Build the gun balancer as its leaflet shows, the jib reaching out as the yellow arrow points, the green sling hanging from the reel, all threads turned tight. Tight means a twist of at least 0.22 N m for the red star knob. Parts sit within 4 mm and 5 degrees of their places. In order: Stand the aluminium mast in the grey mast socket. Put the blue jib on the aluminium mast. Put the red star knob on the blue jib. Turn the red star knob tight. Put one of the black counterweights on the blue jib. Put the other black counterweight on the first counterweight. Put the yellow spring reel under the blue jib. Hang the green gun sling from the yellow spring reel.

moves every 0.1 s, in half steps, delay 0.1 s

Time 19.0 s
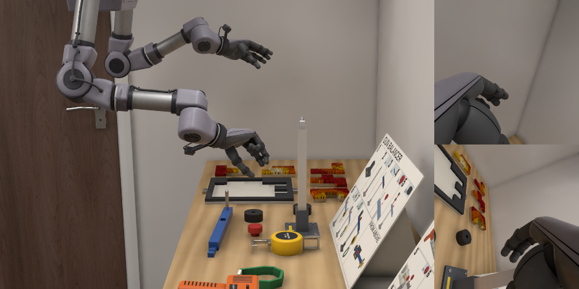C513 R523616677556582492556469577051t515514624i523579626m505580626r489540566l473538559e409555673 L538559816580558481463522410096t515512623i526395624m505394625r484394622l460398603e414558828

R473512498524524519500
R474514496521524519500
R474514496521524519500
R476514497524524519500
R476516497524524519500
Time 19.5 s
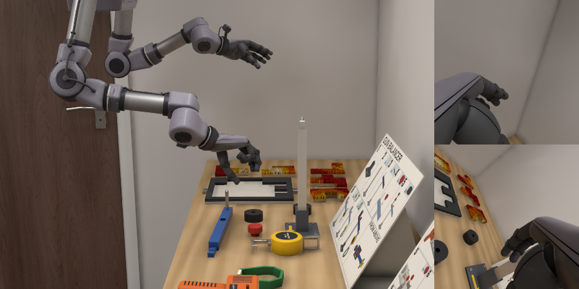C513 R516620677540592500577467554051t515514624i523579626m505580626r489540566l473538559e404555675 L538559816580558481463522410096t515512623i526395624m505394625r484394622l460398603e414559828

R475518495522522518500
R477516496522522518500
R477516496524524519500
R476520497523524520500
R476522497523524520500
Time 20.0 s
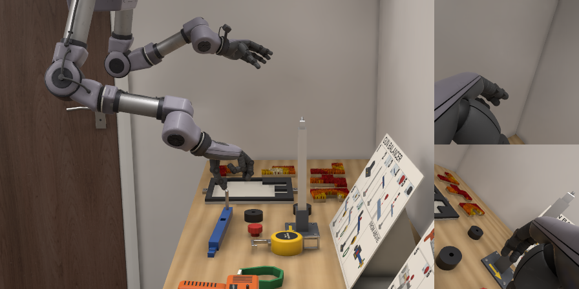C513 R508625677524596514592473528051t515514624i523579626m505580626r489540566l473538559e402554675 L538559816580558481463522410096t515512623i526395624m505394625r484394622l460398603e414559827

R477520496524524519500
R477522496524524519500
R479524497522522518500
R482526499522524518500
R484528500523524520500
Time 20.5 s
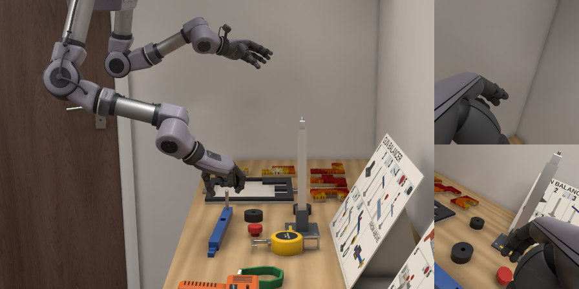C513 R502631676513594531599486502051t515514624i523579626m505580626r489540566l473538559e401554676 L538559816580558481463522410096t515512623i526395624m505394625r484394622l460398603e414559827

R486530501521522519500
R490528501519520516500
R494524503514516511500
R499514502508508507500
R500504500
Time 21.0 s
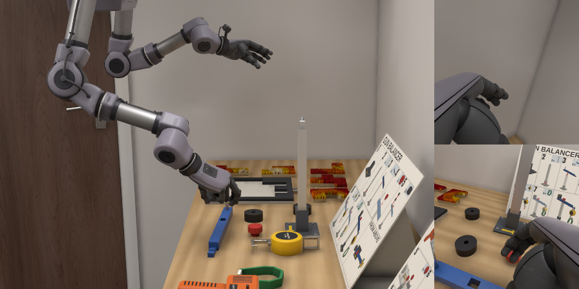C513 R499638677507590544599500485051t515514624i523579626m505580626r489540566l473538559e404555677 L538559816580558481463522410096t515512623i526395624m505394625r484394622l460398603e414559827

R500500500
hold
hold
hold
R500516504t500504500i500496500m500496500
R502534508t500506500i500497500m500497499
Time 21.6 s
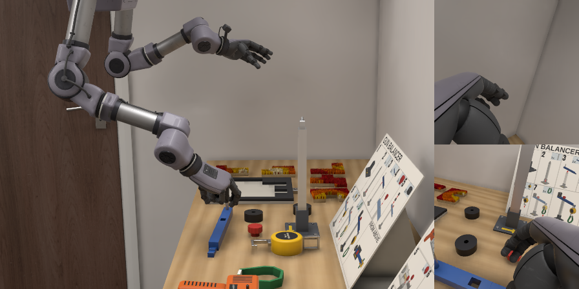C513 R499638677506590544599500485051t515514624i523579626m505580626r489540566l473538559e405555677 L538559816580558481463522410096t515512623i526395624m505394625r484394622l460398603e414559827

R504548514t501518498i499491499m500491498r500500498l500500498
R504556514t500501500i500499500m500499500r500500501l500500501
R503558515r500500501l500500501
R502552513l500500501
R501540510
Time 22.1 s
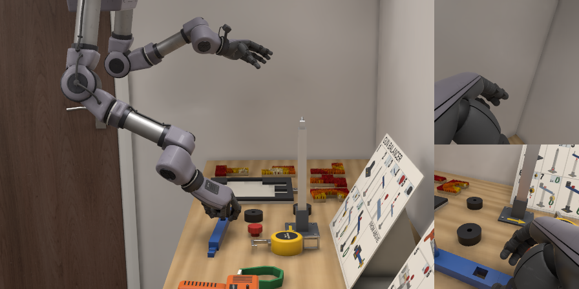C513 R500652681507590544599500485041t515520624i523575625m505575625r489540566l473537560e414558682 L538559816580558481463522410096t515512623i526395624m505394625r484394622l460398603e414559827

R500528507
R501516503
hold
hold
hold
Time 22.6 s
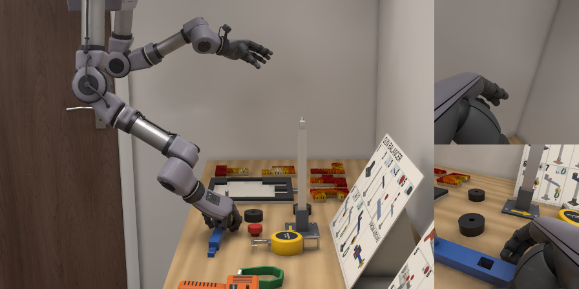C513 R500657682507590544599500485043t515518624i523576626m505576625r489540566l473538560e418559683 L538559816580558481463522410096t515512623i526395624m505394625r484394622l460398603e414559827

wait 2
Rt500504500i500496500m500496500
Rt500505500i499495500m500495500
Rt500505500i499495500m500495500
Rt500504500i499494500m500495500
Rt500504500i499494500m500495500
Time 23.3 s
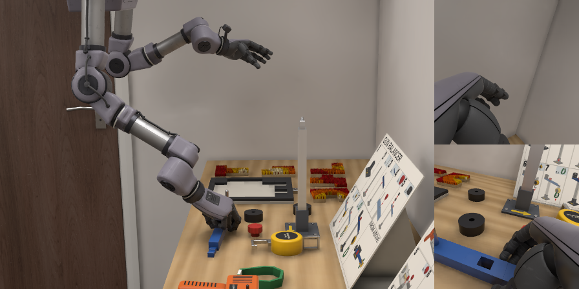C513 R500657682506590544599500485032t515523624i523570626m505570625r489540566l473538560e418559683 L538559816580558481463522410096t515512623i526395624m505394625r484394622l460398603e414559827

Ri499494500m500495500
Rt500504500i499494500m500495500
Rt500504500i500499500m500495500
Rt500501500m500495500
Rt501514496i499491497m500493497r500500499l500500499
Rt503529489i499482494m500487493r500500497l500500497
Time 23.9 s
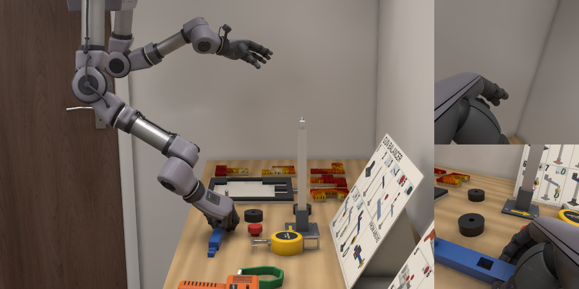C513 R501657682507590544599500485024t515526625i522565626m505564626r489540566l473538560e418559683 L538559816580558481463522410096t515512623i526395624m505394625r484394622l460398603e414559827

Rt505540481i498477491m500481489
R500486500r500500497
R500464500t505539482m500481491r500500497l500500498
R504438498l500500498
R512416495501498498500i498477491r500500497l500500498
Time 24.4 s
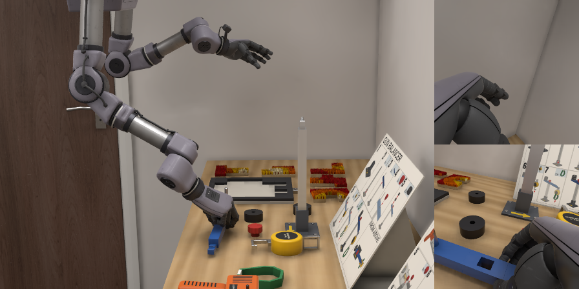C513 R500652682506590544599500485019t514529624i522563625m505563625r489540562l473538556e412558683 L538559816580558481463522410096t515512623i526395624m505394625r484394622l460398603e414559828

R522402494504496498500m500480490r500501497l500500498
R530398492506494497500
R536404491506494497500i498478491r500501497l500501498
R540404491504494498500
R545406491504496498500
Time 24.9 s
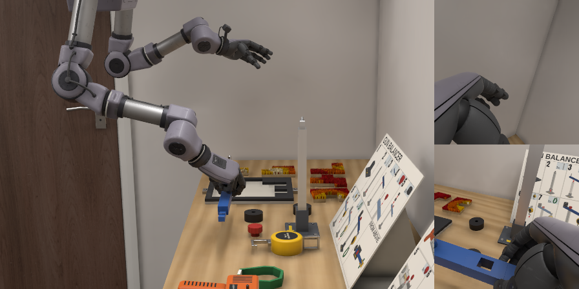C513 R507627681506588547599499489019t514529624i522563625m505563625r488541557l473538553e406555675 L538559816580558481463522410096t515512623i526395624m505394625r484394622l460398603e414558828

R548406489504496498500t507539481r500501499l500501499
R549408487503496499500
R551410488503496499500
R555412489501496498500r500501500l500501499
R557412487500496500500
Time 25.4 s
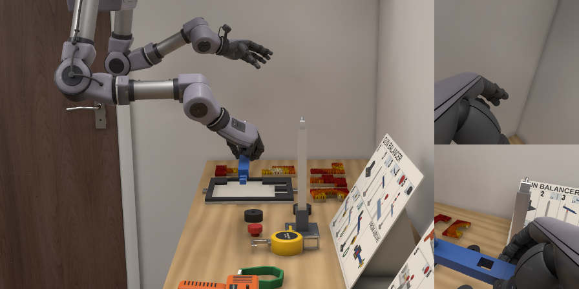C513 R520602678506587549600498493019t515529624i522563625m505563625r488542556l472539552e414552665 L538559816580558481463522410096t515512623i526395624m505394625r484394622l460398603e414559827

R557414487500496500500
R561416487500496500500
R565418485499498502500
R570420483497498501500
R575428484495500501500
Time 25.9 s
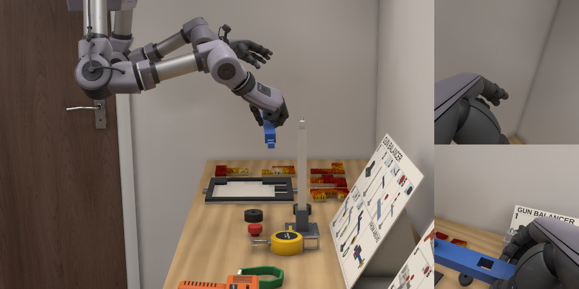C513 R537579674504587549600498496019t515529624i522563625m505563625r488543556l472540551e432550659 L538559816580557481463522410096t515512623i526395624m505394625r484394622l460398603e414559827

R582440483495502501500
R574470485495504501500
R553508489495504501500
R526528495495504501500
R508518498497502501500
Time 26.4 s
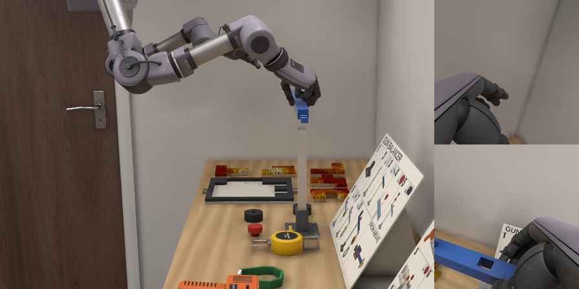C513 R554572670503589545600500494019t515529624i522563625m505563625r488543556l472540551e451549666 L538558816580557482463522410096t515512623i526395624m505394625r484394622l460398603e414559827

hold
hold
hold
hold
R502508501
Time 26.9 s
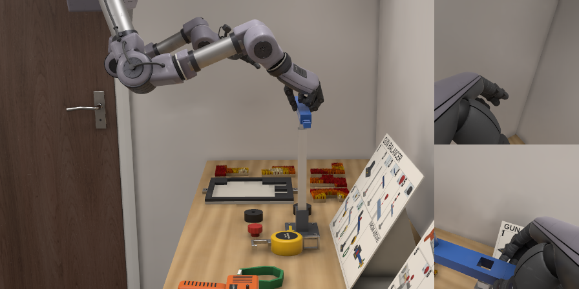C513 R555574670503590544600500493019t515529624i522563625m505563625r488543556l472540551e451549666 L538559816580558481463522410096t515512623i526395624m505394625r484394622l460398603e414559827

R502516501500502500500
R502518501
R501516498
R501516498
R500516500
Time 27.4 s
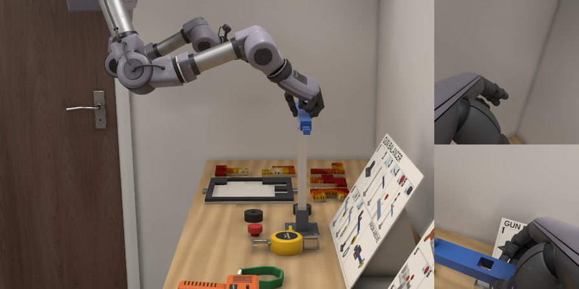C513 R555578670503590544600500492019t515529624i522563625m505563625r488543556l472540551e451550668 L538559816580558481463522410096t515512623i526395624m505394625r484394622l460398603e414559827

R500522500
R500528500
R500526500
R500520500
R501510498
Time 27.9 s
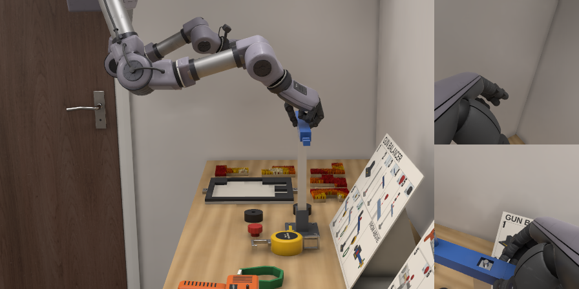C513 R555585670503590544600500492019t515529624i522563625m505563625r488543556l472540551e450551670 L538559816580558481463522410096t515512623i526395624m505394625r484394622l460398603e414559827

R500504500
hold
hold
Rt503521493i499488496m500490495
R499504502500502500500t499500500i500499500m500499500
Rt500499500i500501500m500501500
